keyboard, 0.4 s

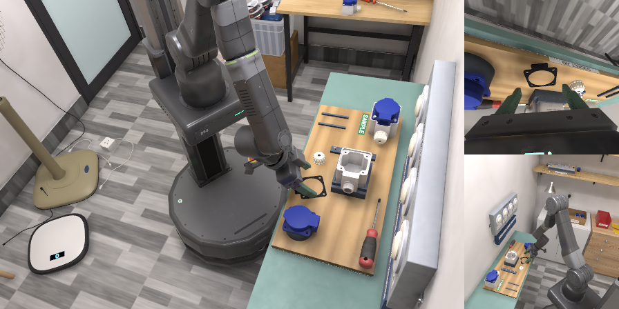R 76 890 623, 57 82 2, -4 0 100, 84. Base. Camera 1750, -11 77 63, 99 15 0

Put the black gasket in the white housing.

> d4 f18 w1 x5
